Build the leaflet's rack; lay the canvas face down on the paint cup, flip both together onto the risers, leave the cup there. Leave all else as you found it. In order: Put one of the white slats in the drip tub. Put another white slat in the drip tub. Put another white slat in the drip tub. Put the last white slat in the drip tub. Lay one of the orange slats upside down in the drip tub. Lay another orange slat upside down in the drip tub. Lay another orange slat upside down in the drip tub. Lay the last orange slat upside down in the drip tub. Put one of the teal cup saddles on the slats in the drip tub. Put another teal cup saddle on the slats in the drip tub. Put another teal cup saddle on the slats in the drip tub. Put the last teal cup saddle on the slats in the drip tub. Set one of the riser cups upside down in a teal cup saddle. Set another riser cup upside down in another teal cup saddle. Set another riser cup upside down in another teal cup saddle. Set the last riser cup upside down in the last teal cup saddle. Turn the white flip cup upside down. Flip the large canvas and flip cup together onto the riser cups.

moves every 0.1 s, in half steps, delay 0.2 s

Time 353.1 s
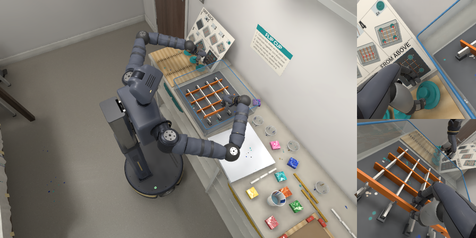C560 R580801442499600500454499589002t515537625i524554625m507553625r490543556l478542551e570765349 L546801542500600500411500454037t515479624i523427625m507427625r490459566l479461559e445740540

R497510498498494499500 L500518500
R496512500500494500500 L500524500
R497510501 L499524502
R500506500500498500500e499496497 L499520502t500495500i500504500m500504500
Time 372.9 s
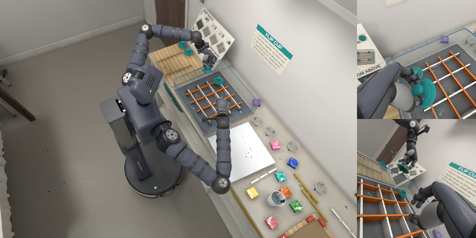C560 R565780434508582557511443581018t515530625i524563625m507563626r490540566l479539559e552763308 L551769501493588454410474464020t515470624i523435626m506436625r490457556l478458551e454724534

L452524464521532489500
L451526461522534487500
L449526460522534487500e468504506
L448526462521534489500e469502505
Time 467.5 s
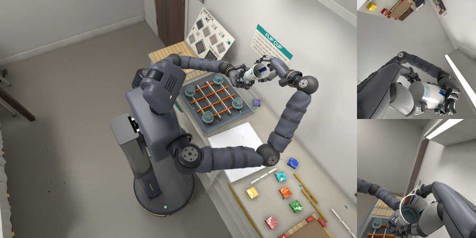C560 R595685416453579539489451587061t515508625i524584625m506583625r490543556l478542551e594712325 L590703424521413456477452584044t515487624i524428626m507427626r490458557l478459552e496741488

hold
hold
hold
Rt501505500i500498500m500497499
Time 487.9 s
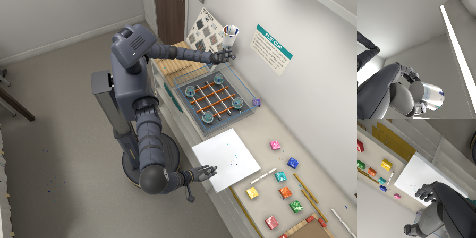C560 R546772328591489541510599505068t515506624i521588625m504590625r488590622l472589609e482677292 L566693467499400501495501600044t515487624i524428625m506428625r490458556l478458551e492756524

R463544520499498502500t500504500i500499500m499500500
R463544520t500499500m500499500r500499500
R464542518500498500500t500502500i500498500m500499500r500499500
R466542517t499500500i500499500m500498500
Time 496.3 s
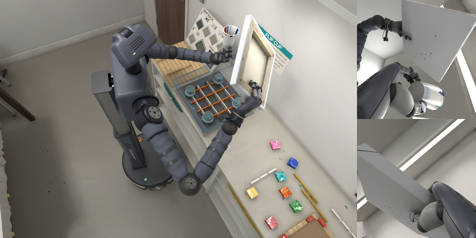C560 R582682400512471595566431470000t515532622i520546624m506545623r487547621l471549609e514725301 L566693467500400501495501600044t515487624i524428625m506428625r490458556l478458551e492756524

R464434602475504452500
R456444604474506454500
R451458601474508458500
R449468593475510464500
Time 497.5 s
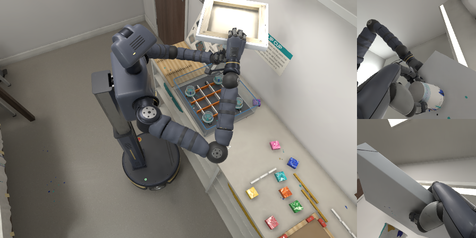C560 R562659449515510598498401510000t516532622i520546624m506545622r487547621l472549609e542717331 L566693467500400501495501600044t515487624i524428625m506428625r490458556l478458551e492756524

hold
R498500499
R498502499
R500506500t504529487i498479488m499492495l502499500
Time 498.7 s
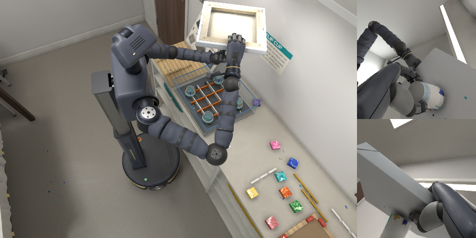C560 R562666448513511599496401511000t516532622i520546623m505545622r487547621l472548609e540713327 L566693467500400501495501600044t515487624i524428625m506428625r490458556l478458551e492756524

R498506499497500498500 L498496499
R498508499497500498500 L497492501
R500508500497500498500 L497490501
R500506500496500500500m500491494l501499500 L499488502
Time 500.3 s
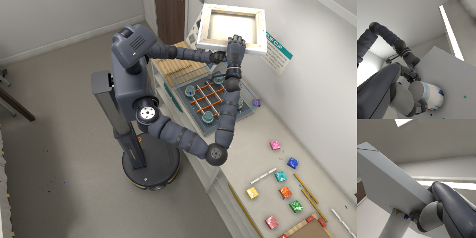C560 R563668449512515598495401516000t516533622i520547624m503546623r487547621l472549609e540709326 L567692468502400501495501600044t515486624i524428625m506428625r490458556l478458551e491756524

R526486530490502532500 L498474522496502530500
R528488531490502536500 L497476524494502534500
R531492530489502538500 L498478522494502536500
R531496530489500538500t501526489m502491494l501499499 L498480522494502536500
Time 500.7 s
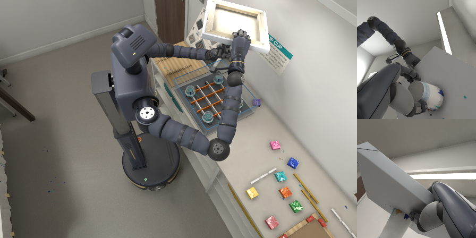C560 R568664453509520598512402519000t516533622i520547624m503546623r487547621l471549609e542706331 L567689472520402504495503600044t515486624i524428625m506428625r490458556l478458551e485757529

R529502529489500538500 L499484521494502536500
R526508527489502538500 L498486520494502536500
R525514524491502539500e510490527 L498490520497502536500
R522520522491500539500e506486520 L499494518497502536500
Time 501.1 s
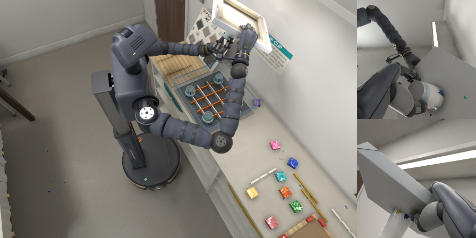C560 R576662459503526596538410523000t516533622i520547624m505546623r487547621l472548609e546704338 L568686477546412508495507600044t515486624i524428625m506428625r490458556l478458551e478756535

R520524521491498539500 L500496516494502536500
R518530520491498539500 L499502513494502536500
R516534516492500537500 L499504513497502536500
R512542514492498537500i498477486m500490494 L502510513496502537500
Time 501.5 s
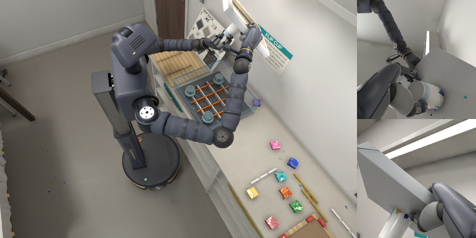C560 R582665464496530595562426526000t516533622i520547624m506546623r487547621l472548609e548705344 L568687480569429510495509599044t516486624i524427625m506428625r490458556l478458551e471755539

R512546514492498537500 L501514510496500537500e497508498
R510552511492498540500 L502518508496500537500e502508497
R509556508493496538500i497474485 L503522507496502537500e503500499
R506560506493496538500 L504526505496502537500
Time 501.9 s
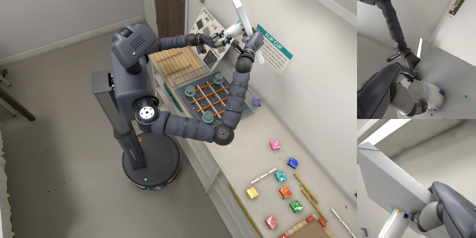C560 R587673467489532594580447527000t516534622i520547624m504546623r487547621l472548609e548706347 L567690483587451511493510599044t516487624i524427625m506428625r490458556l478458551e468756540

R504564505493496538500t501525490i497475486 L505530503496502537500
R501570503493496538500 L503534502496500537500
R499574502493496538500 L504538500496500537500
R497576498494496536500 L505544499496500537500
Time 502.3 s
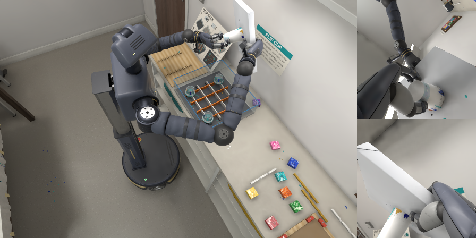C560 R591686467481531593592473528000t516534622i521548624m503546623r487547621l472548609e549709347 L567697483597478510492511599044t517487624i524427625m506428625r490458556l478458551e468755541

R496578495496496537500 L507548497496502537500
R494580494495494539500 L506550494496502537500
R491582492495494539500 L506554494493500538500
R489584491498494538500 L507556492493500538500e517498494
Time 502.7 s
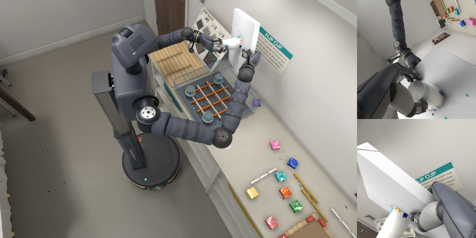C560 R592703467474528592596501527000t516533622i521548624m503546623r487547621l472548609e548714346 L567707482599506509490512599044t517487624i524427625m506428625r490458556l478458551e468752542

R487584490498496538500 L508558491495500539500e520498494
R486584489498496538500 L508560491495500539500e520496494
R484584488498494538500 L506562490495500539500
R480582486498494538500i497475485m502489493 L504562489494500536500
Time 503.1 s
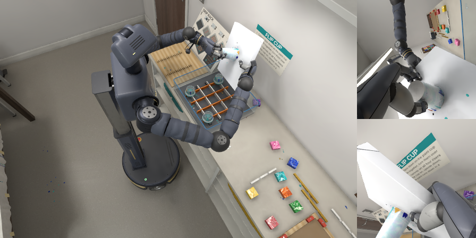C560 R592722464467523591592529526000t516534622i521548625m503546623r487547621l472548609e547722345 L566720480594534507488513598044t516487624i524427625m506428625r490458556l478458551e471751542

R480580486498494538500 L506560487494500536500
R479576485498494538500 L507560488495500539500
R476572486498494538500 L507558488495500539500
R474568485500496539500 L506556487493500538500
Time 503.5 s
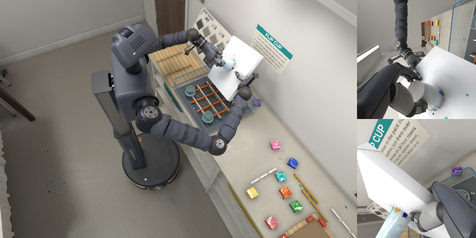C560 R590742461461517591580555524000t516534622i521548624m504546623r487547621l472548609e545730344 L565733477581559505485513598044t516486624i524427625m506428625r490458556l478458551e475750541

R473562486500496539500t500524491i497474485e491526499 L504552489493500538500
R472556488500496539500 L504546489495500539500
R471550487501496538500 L506542490495500539500
R471542487501498538500 L505536491493500538500
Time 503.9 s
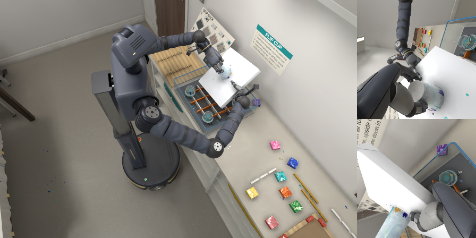C560 R586758457458509590562576521000t516534622i521548624m504547623r487547621l472548609e543736343 L565744474561579501482513597044t516486624i524427625m506428625r490458556l478458551e481750538

R469534489501498540500 L505532491495500539500
R468524490501498540500 L504522493496500537500
R469516493502498539500 L503516495496500537500
R469506493502498539500i497473484m501488492 L505510496496500537500
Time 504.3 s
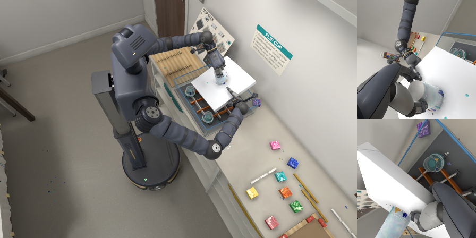C560 R580770454457501590538591517000t516534622i521548625m504547623r487547621l472548609e541740343 L564751472536593497479511597044t516486624i524427625m506428625r490458556l478458551e488748534

R471502494503498537500 L505508496497500536500
R480516498506498525500l499500500 L502526497501500526500
R491534499507498511500 L502546497502500513500
R496540500508500507500 L501556498501500505500
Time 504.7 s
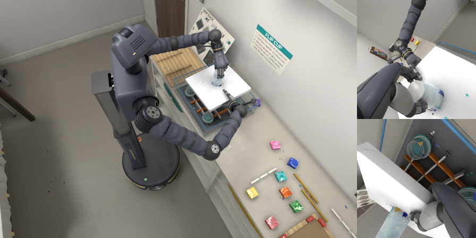C560 R574773452459492591512598515000t516534622i521548625m505547623r487547621l472548609e540742343 L564751471510599494477508597044t516486624i524427625m506428625r490458556l478458551e496744530

R497536501507500504500 L501554498
R499528502 L501546498502500501500
R498520499l501500500 L501538498t501490499
R498510499508500502500 L501528498
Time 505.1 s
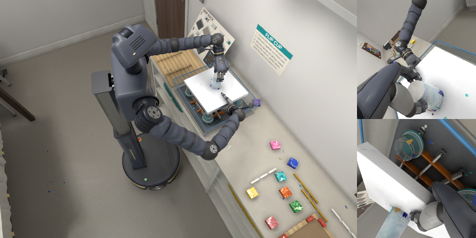C560 R573782452459489590507599515000t516534622i521548625m505547623r487547621l471549609e538747345 L564759471504600495477506597044t516486624i524427625m506428625r490458556l478458551e496746528

R497502501 L501520498
R497498501 L500516500
hold
hold
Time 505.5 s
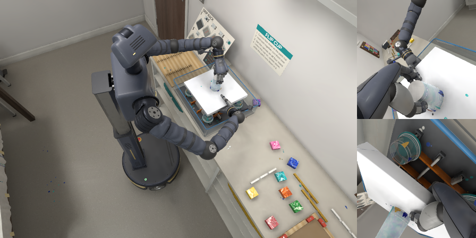C560 R573786452459488590507598516000t516534622i521548625m505547623r487547621l472549609e537749346 L564763470504600495477506597044t516486624i524427625m506428625r490458556l478458551e495748528

hold
hold
hold
R500496500505500503500 L502516501
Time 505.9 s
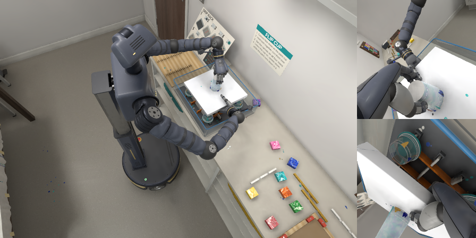C560 R573786452459488590507598516000t516534622i521548625m505547623r487547621l472549609e537749346 L564763470504600495477506597044t516486624i524427625m506428625r490458556l478458551e495748528

R500500500 L502518501501500503500
R498504499504500505500 L502522501498500503500
R497506498503502507500 L504526500497500505500
R499508497501502505500 L506530501497500505500
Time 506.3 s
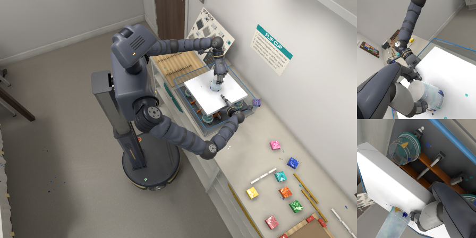C560 R573786452459489590507599515000t516534622i521548625m505547623r487547621l472549609e537749346 L564764471504600495477506597044t516486624i524427625m506428625r490458556l478458551e495748528

R499508497 L504530500496500502500
R498508499504500505500 L502528501
R497506501 L500524500
R497504501 L500522500501500503500
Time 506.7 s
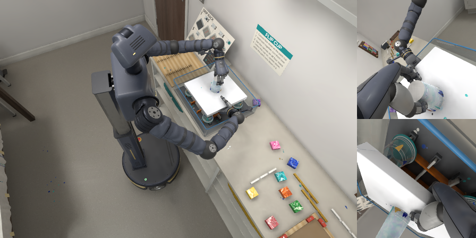C560 R573789451460490591505599513000t516534622i521548625m505547623r487547621l472549609e537749347 L565767471502600492478508597044t516486624i524427625m506428625r490458556l478458551e494749527

R497504501 L500522500
R497502501 L500520500
R497500501 L500518500
R499500502504500500500 L500516500
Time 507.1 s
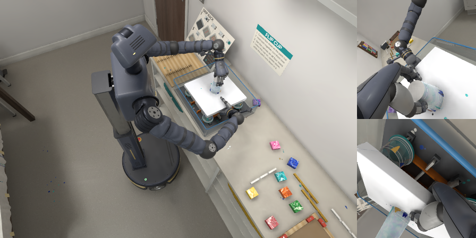C560 R573792451460490591504599512000t516534622i521548625m505547623r487547621l472549609e537750347 L565769471501600491478509597044t516486624i524427625m506428625r490458556l478458551e494750527

R499500502 L500516500
R498504499502502501500
R498506499499502502500
R501506498t501524490
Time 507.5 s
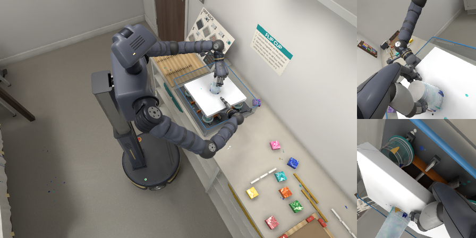C560 R573793451460491591505599512000t516534622i521548624m505547623r487547621l472549609e537751348 L565770471501600491478509597044t516487624i524427625m506428625r490458556l478458551e494751527

R501506498498500499500
hold
Rt502526489m500491494l501499500
Lt502490499
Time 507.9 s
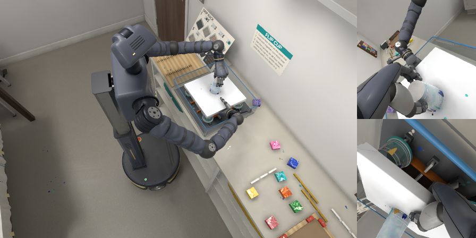C560 R573794451461492592505599510000t515532623i521546624m505545622r487547621l472549609e537751348 L565771471501600492478508597044t516486624i524427625m506428625r490458556l478458551e494751527

hold
hold
hold
R501500498
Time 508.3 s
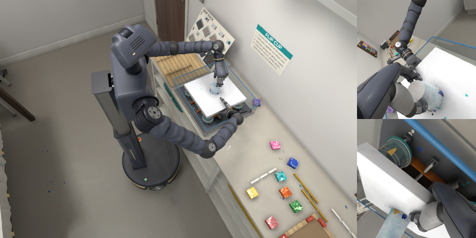C560 R573794451461492592505599511000t516532623i521546624m505545622r487547621l472548609e537751348 L565771471501600492478508597044t517486624i524427625m506428625r490458556l478458551e494751527

R501502498
R501500498498502499500
R501500498 L500510500
hold
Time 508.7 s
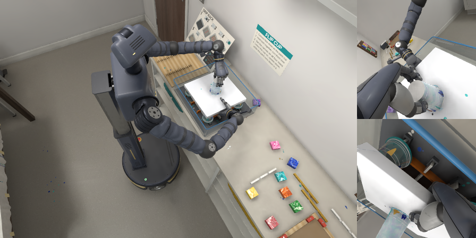C560 R573794451461492592505599511000t516532623i521546624m505545622r487547621l472548609e537751348 L565771471501600491478508597044t517486624i524427625m506428625r490458556l478458551e494751527

hold
L500500500500500500500
hold
hold
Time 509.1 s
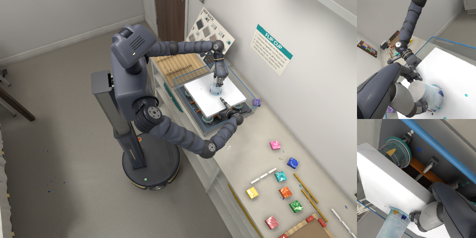C560 R573794451461492592505599510000t516532623i521546624m505545622r487547621l472548609e537751348 L565771471501600491478509597044t517486624i524427625m506428625r490458556l478458551e494751527

Lt499490499i499506499
Rt502527489i497475484m500492495
hold
Lt499491499i499505499
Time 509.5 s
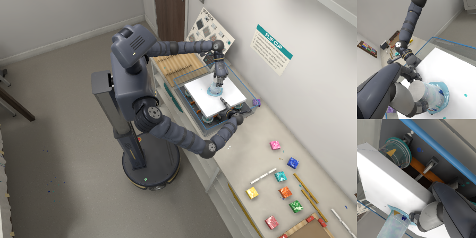C560 R574794451461492592505599510000t516532623i521546624m505545622r487547621l472548609e537751348 L565770471501600491478509597044t518487624i524427625m506428625r490458556l478458551e494751527

Lt500496500i500502500m500503500
Lt501500500i500499500m500499500
Lt500502500i500498500m500498500
Lt500503500i500497500m500497500
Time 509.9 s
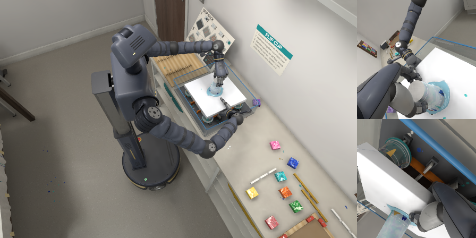C560 R574794451461493592505599510000t516532623i521545623m505545622r487547621l472548609e537751348 L565771471501600491478509597045t517487624i524427625m506428626r490458556l478458551e494751527

Lt500504500i500496500m500496500
Lt499508500i500488500m500488500r500502502l500501501
Lt499505500i499490500r500502506l501502505
Lt498501500l500502503
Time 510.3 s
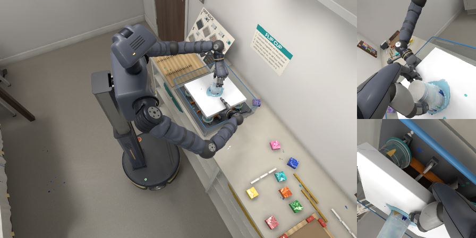C560 R574794451461493592505599510000t516532623i521545623m505545622r487547621l472548609e537751348 L565771471501600491478508597051t517490624i525424626m506424626r490458556l478458551e494751527

Ll501502505
R500500500t501525491i498479487m501493496 Lt499500500i500498500m500498500r500500502l500501504
Rt500512497i499489495m500497499 Lt499506500i500493500m501493500r500500502
Rt500499500i500501500m500501500l500501500 Lr500500502l500500502
